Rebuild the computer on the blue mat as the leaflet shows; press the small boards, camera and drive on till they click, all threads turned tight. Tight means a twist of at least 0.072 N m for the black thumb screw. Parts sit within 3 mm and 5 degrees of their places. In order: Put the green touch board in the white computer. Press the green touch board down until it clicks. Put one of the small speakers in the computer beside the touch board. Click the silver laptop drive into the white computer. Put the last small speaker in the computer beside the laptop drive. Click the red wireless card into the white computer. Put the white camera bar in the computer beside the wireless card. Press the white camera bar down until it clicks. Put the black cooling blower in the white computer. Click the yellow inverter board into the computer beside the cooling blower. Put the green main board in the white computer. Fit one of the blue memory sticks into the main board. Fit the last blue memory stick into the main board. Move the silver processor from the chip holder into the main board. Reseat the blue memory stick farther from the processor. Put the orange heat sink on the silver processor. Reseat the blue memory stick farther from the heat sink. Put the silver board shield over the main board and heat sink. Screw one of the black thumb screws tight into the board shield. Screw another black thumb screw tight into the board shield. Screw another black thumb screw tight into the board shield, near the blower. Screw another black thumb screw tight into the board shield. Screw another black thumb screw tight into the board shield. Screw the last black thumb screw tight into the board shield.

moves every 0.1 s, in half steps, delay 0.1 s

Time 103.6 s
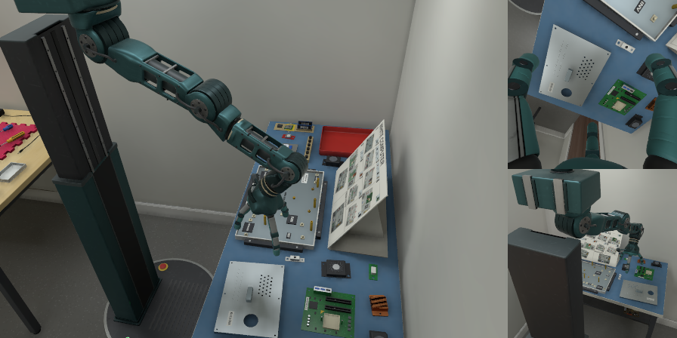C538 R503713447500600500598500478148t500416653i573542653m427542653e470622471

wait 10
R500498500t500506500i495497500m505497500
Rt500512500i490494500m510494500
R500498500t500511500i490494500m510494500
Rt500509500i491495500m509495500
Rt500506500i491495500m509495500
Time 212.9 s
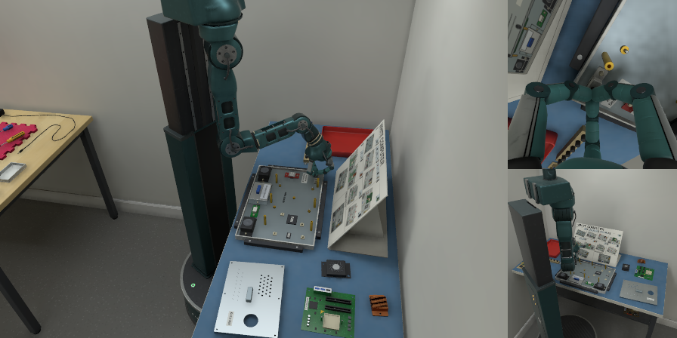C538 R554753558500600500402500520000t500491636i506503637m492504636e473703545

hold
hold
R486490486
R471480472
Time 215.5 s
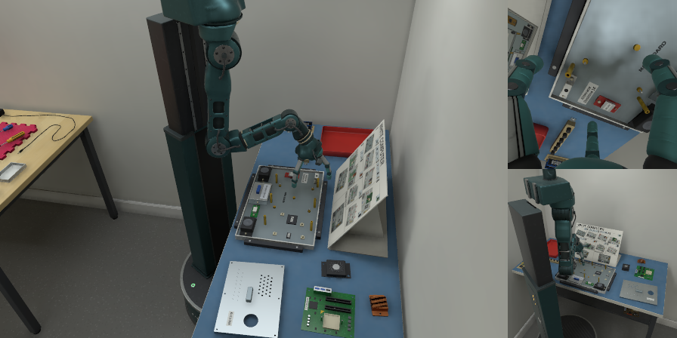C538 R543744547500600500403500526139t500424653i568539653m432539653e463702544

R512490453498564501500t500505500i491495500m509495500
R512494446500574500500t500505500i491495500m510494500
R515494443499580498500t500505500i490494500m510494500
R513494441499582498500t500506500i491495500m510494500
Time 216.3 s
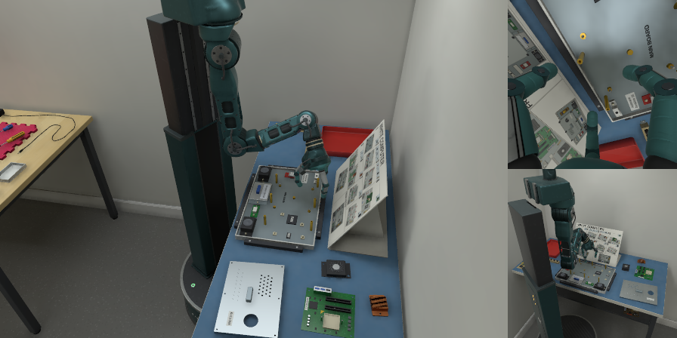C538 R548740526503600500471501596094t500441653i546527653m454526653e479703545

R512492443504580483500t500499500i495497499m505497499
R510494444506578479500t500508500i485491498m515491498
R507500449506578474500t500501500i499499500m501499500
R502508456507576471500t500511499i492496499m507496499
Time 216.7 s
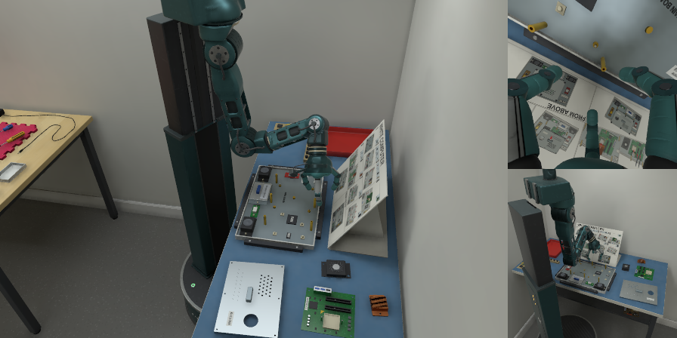C538 R551739514514599499527497596081t500446653i540523652m460523652e487702543

R499514462507574468500t500499500i507504501m492504501
R497518469510572465500t500499500
R495520473511572464500
R491520477514572464500
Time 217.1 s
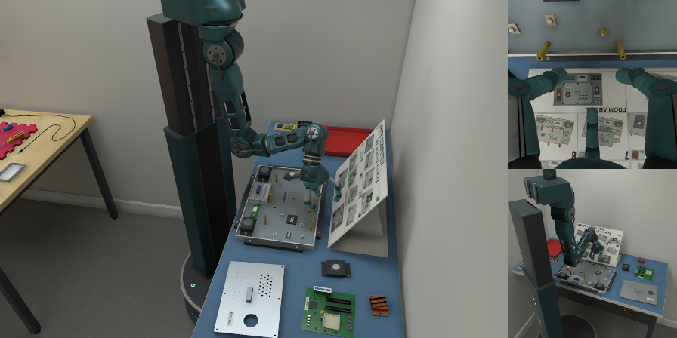C538 R552741505534594492570480569078t500451652i540523653m459523652e485702542

R490516479517572464500
R490514482518572466500
R489510483522572468500
R486508486525574471500
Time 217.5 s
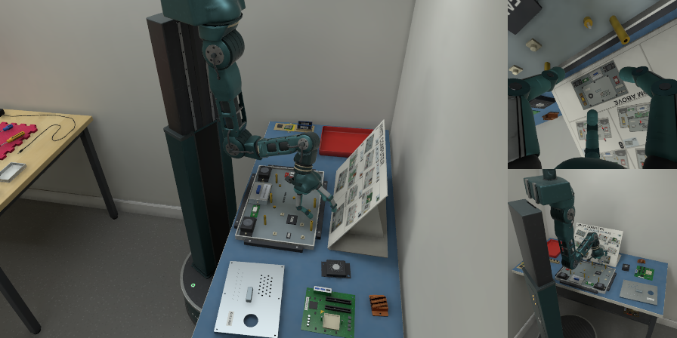C538 R551744501550585480586455524083t500450652i543525653m457525653e479703543

R487504488528574471500
R488502489530572474500
R490500488532570476500
R490500488534570479500
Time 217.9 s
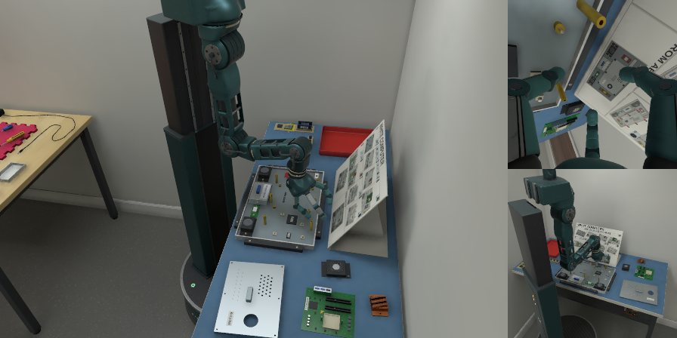C538 R548745498553579469573439470083t500450652i543525653m457525653e476703545

R490500488536570480500
R491502487538570483500
R493502485541570489500
R496502483542570493500
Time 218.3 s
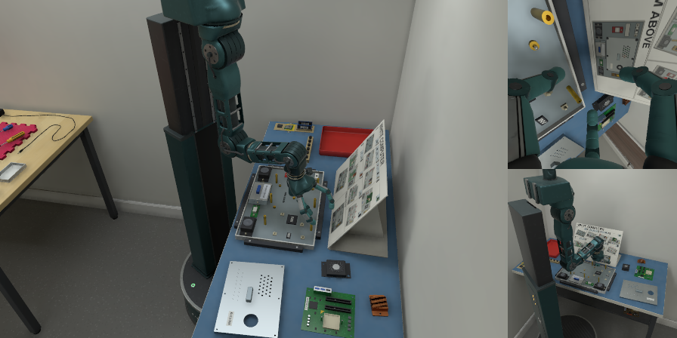C538 R546745495547580463538444426083t500450652i543525653m457525653e476703544

R497502481543570498500
R497506479542570503500
R497506471542568509500
R499508462543568516500
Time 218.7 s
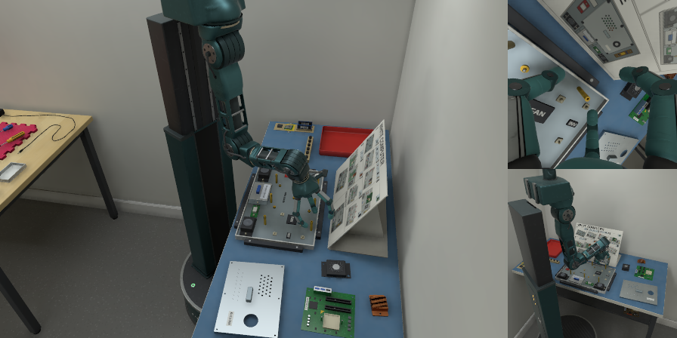C538 R545746492531590469494470405083t500450652i543525653m457525653e481702539

R498506449544568521500
R496502433541568523500
R492492420533570517500
R487480411525574508500
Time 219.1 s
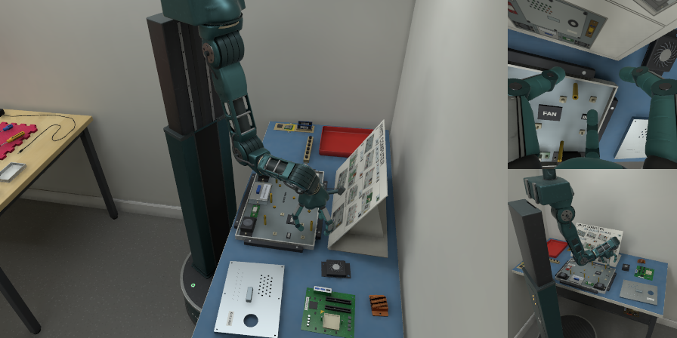C538 R544748482508599489451494413083t500450652i543525653m457525653e490699525

R487474411515578503500
R493478414508578501500
R511490423503576503500
R534504432500572503500
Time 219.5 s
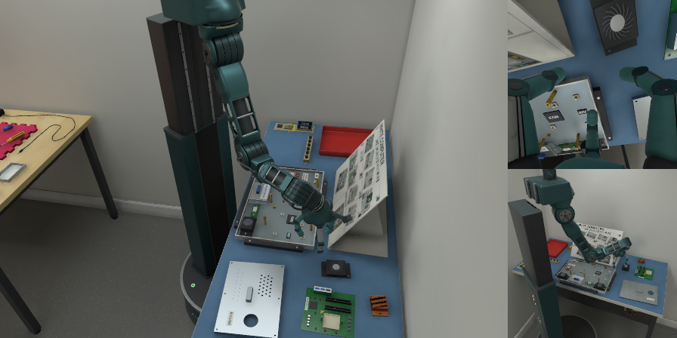C538 R542744464501600501413501451083t500450652i543525653m457525653e493694512

R554518443497568503500
R565528453496560501500
R558534466496546501500
R538538480497530500500
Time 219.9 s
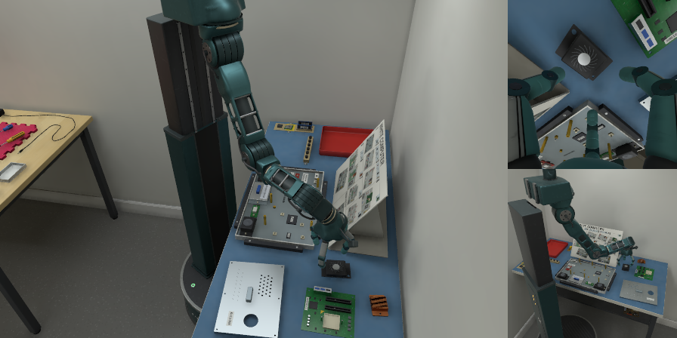C538 R551747452499600501400499497083t500450652i543525653m457525653e499690507

R519532492496514498500
R506516498496504498500
R501504502
hold
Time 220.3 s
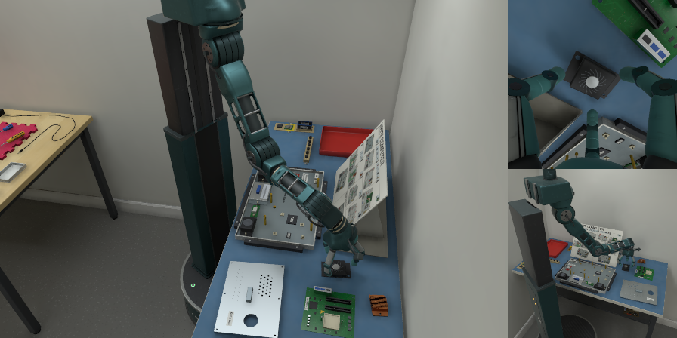C538 R556752449500600500401500511083t500450652i543525653m457525653e502688505

hold
R500500500500500500500
R500502500
R499512498
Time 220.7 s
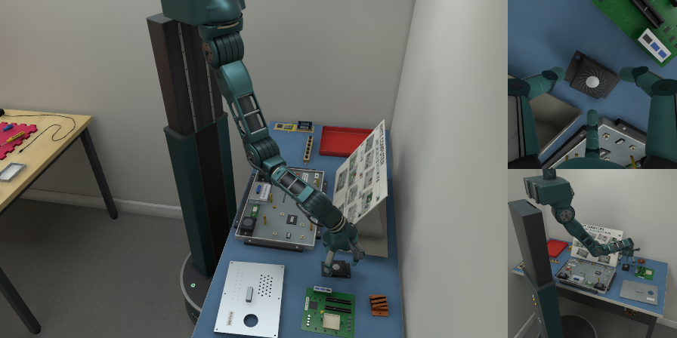C538 R556752449500600500401500511083t500450652i543525653m457525653e502688506

R500524497
R499530498
R500526500500502500500t500503500i498499500m502499500
R500518500t500505500i496497500m504497500
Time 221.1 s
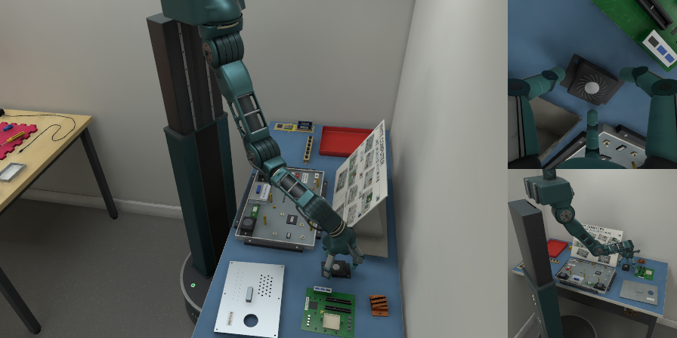C538 R556757449500600500401500511083t500450652i543525653m457525653e502687505

R500512500t500505500
R500506500t500505500i496497500m504497500
Rt500505500i495497500m504497500
Rt500505500m504497500
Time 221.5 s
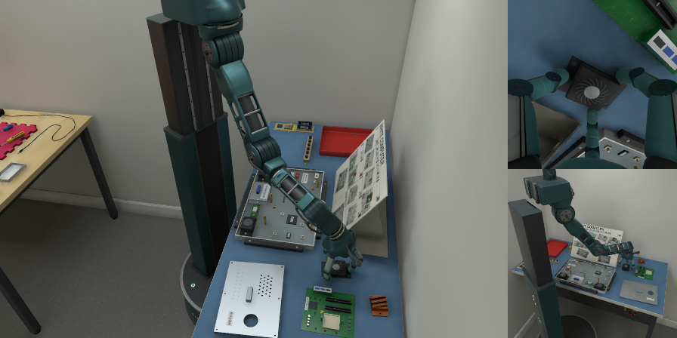C538 R556759449500600500401500512073t500456653i539522653m461523653e502687504

Rt500505500i495497500m504497500
Rt500505500i495497500m505497500
Rt500505500i499500500m500500499
Rt500505500
